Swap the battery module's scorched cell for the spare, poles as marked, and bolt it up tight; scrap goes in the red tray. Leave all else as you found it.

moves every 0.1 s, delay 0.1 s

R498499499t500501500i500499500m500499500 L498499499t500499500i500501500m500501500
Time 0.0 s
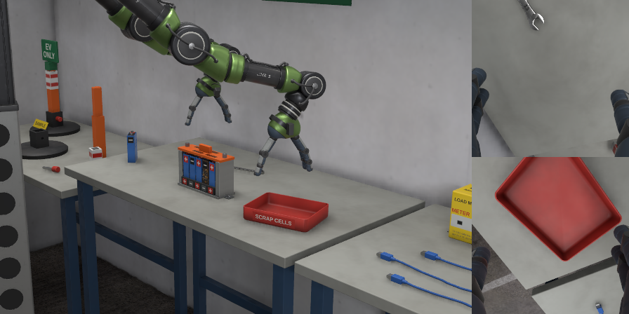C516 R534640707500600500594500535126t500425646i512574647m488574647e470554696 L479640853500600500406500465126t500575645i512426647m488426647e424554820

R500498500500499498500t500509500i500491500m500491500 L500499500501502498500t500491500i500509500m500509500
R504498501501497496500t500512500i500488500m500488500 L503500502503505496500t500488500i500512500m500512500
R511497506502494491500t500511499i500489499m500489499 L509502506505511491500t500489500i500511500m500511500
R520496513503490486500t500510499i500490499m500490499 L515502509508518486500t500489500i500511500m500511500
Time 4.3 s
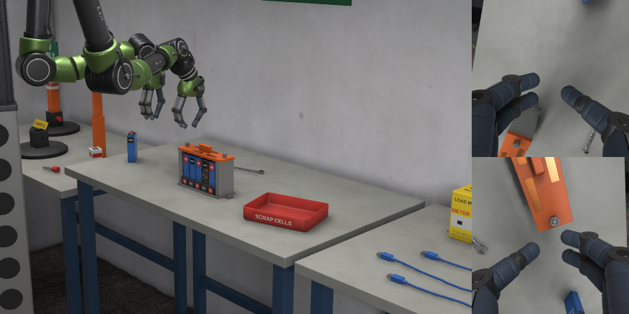C516 R465629798492600495414491449022t500480646i512519647m488519647e418577714 L433629829496600492548509587023t500520645i512480647m488480647e351583779

L499499498
hold
hold
B500499500
L499499499 B503491498
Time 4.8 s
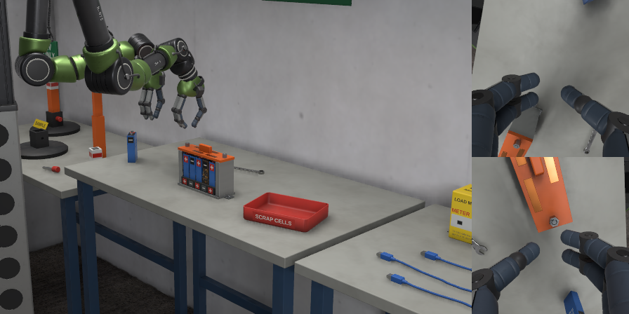C516 R465629798492600495414491449022t500480646i512519647m488519647e418577713 L433629829496600492548509587023t500520645i512480647m488480647e351583779

B508477494
B513462491
B516451489
B518446488
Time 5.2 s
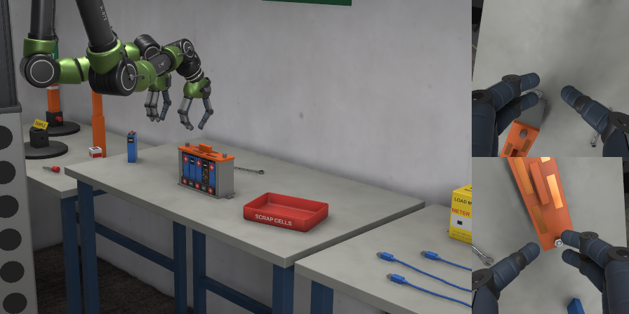C516 R476629785493600495413491451022t500480646i512519647m488519647e426578700 L444629816496600492551509586023t500520645i512480647m488480647e361583768

R502499496 B517446487
B515452489
B512464491
B507479495
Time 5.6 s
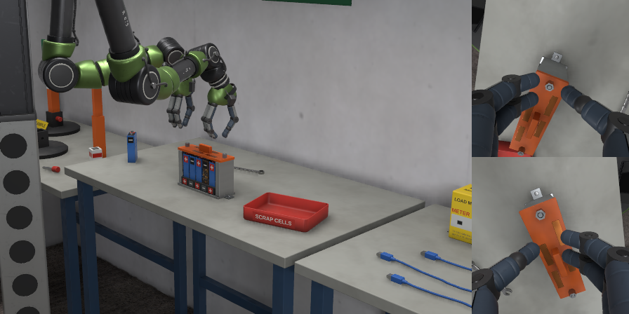C516 R492629762492600496412491454022t500480646i512519647m488519647e439577682 L462629794495600493553508584023t500520645i512480647m488480647e375583751

hold
hold
hold
hold
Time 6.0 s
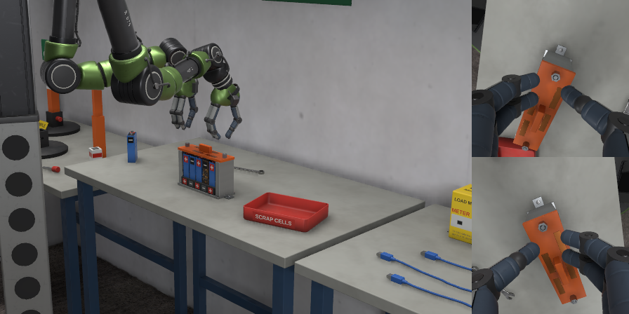C516 R492629763492600496412491454022t500480646i512519647m488519647e440577680 L461629795495600493553509584023t500520645i512480647m488480647e376582750

hold
hold
hold
hold
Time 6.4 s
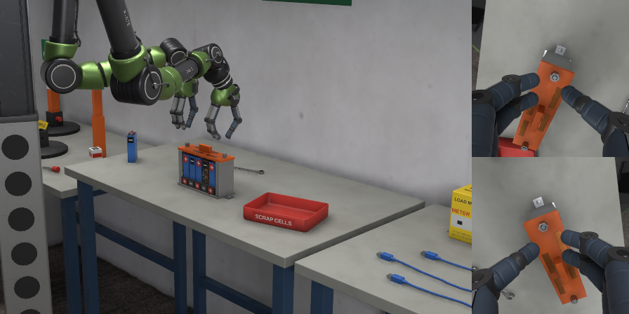C516 R493629761492600496412491454022t500480646i512519647m488519647e440577680 L463629794495600493554509584023t500520645i512480647m488480647e377583750

hold
hold
hold
hold
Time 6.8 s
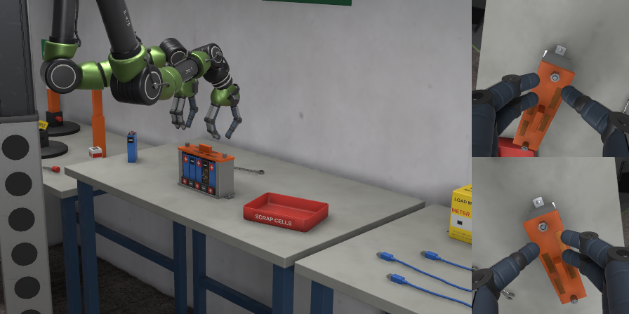C516 R492629762492600496412491454022t500480646i512519647m488519647e440577680 L462629795495600493554509584023t500520645i512480647m488480647e377583750

R501503496 L501501497
R502509493 L503504496
R504518487 L505510494
R505526484 L507516492
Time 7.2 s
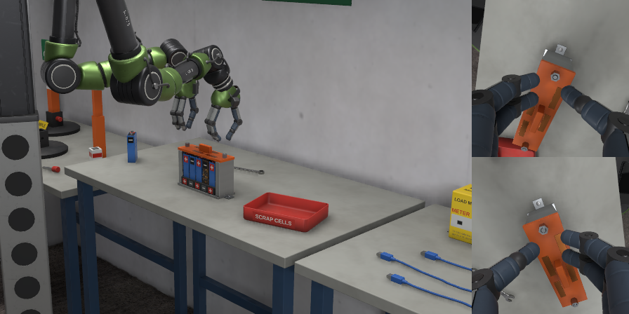C516 R493632760492600496412491454022t500480646i512519647m488519647e440578679 L463631794495600493554509584023t500520645i512480647m488480647e377583750

R505531485500501500500 L509521490500501500500
R503530489 L510525489
R499520495 L509525491
R495509500 L504523494
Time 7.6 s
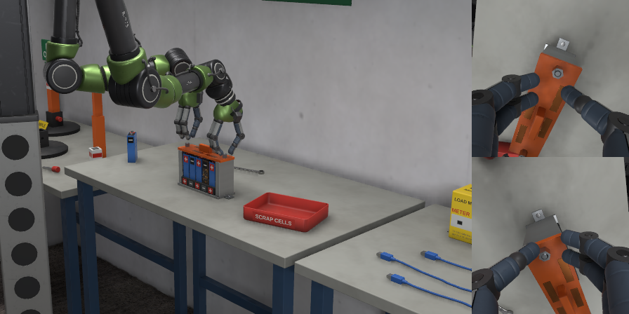C516 R495642756492600496411491455022t500480646i512519647m488519647e439579677 L467639791495600493554509584023t500520645i512480647m488480647e378583751

R491502506 L499514497
R488500510 L494506499
R487499511 L488501500
R486499511 L483500502
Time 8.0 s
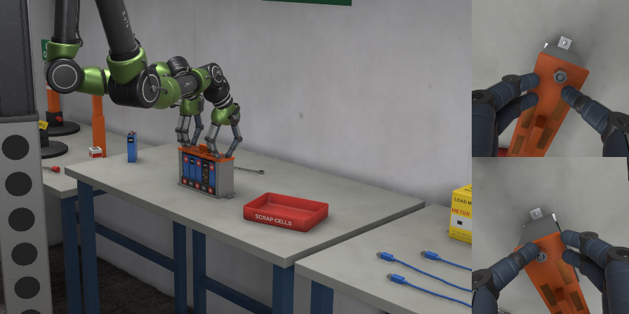C516 R492643759492600496411491455027t500476646i512519647m488519647e439578678 L466643790495600493554509583023t500520645i512480647m488480647e377583751

R482500507 L482500503
R477500501t500507498 L482499503
R477500487t500509498 L479500498
R484499475500500500500t500510498 L478500490t500494499
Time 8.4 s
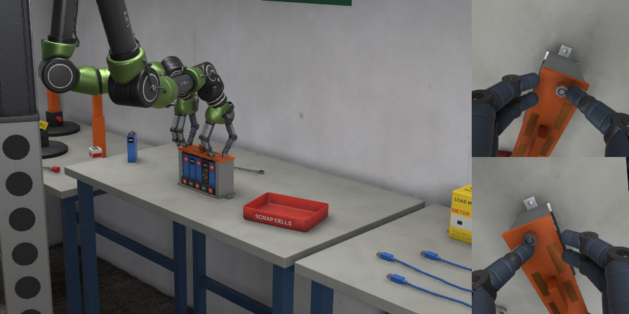C516 R486643761492600496411491455025t500477646i512519647m488519647e437579677 L461643792495600493555509583029t500526647i512480647m488480647e373582749

R502499472t500507498 L486500478t500492499
R520499480t500501500 L499499471t500491498
R528500496t500497501 L517499479t500496499
R525500511 L528500495t500501500
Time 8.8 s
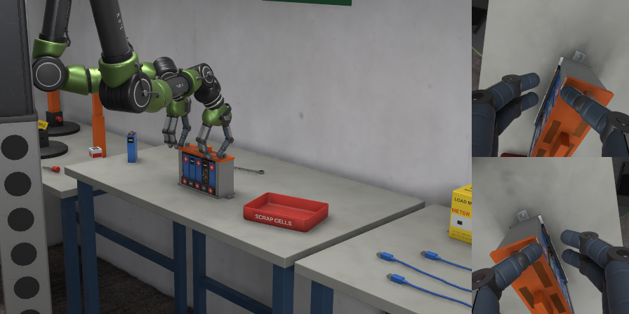C516 R489643753492600496411491455020t500482645i512519647m488519647e436580673 L458643784495600493554508583021t500518645i512480647m488480647e369581749

R512499518 L525500513
R498500517t500499500 L515500522
R489499513 L499499519
R485498510 L487498511
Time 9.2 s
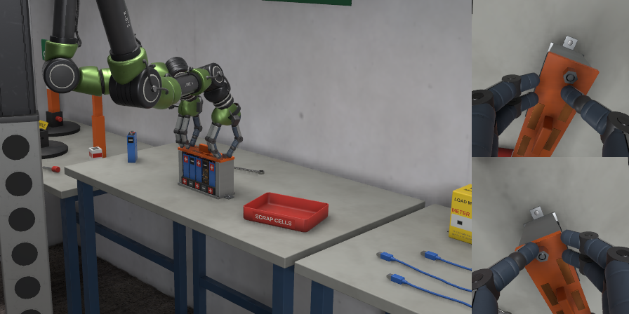C516 R492643759492600496411491455025t500477646i512519647m488519647e439578678 L466643790495600492554509583023t500520645i512480647m488480647e377583751

R481498505 L482498505
R477499499t500505499 L482499502
R478500486t500507498 L480500497
R484501475t500508498 L480500489t500493498
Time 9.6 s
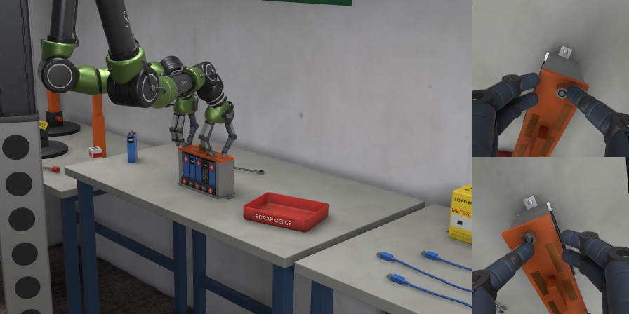C516 R486643761492600496411491455025t500477646i512519647m488519647e436579677 L461643792495600493554509583029t500527647i512480647m488480647e373582749

R502500473t500506498 L487500478t500492498
R519499480t500501500 L499500471t500491498
R528499496t500498501 L516500479
R525500510 L527500495t500501500
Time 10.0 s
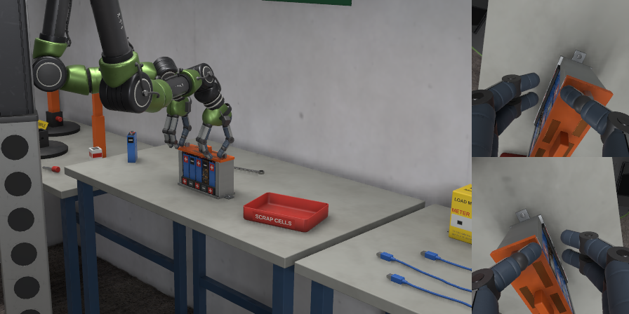C516 R489643753492600496411491455021t500481645i512519647m488519647e436580673 L458643784495600493554508583021t500518645i512480647m488480647e369581749

R512499517 L525500512
R497500517 L515499522
R489499513 L499499519
R485498510 L488498511
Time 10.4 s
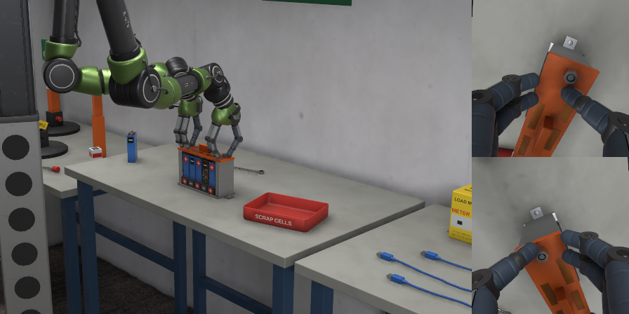C516 R492643759492600496411491455026t500476646i512519647m488519647e439578678 L466643790495600492554509583023t500520645i512480647m488480647e377583751

R481498505t500503499 L483498505
R477499499t500506498 L482499502t500499500
R478500487t500508498 L480500497
R485501475t500509498 L479500489t500494499
